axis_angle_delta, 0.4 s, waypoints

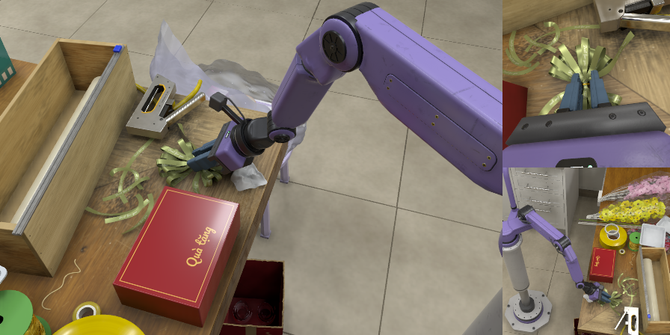R 605 -166 760, 76 2 -65, 2 -100 0, 18. Camera 311 411 1465, 20 -63 -75, -95 -30 0

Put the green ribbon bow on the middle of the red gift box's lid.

position: 0.0 0.0 0.0; gripper: 1.3
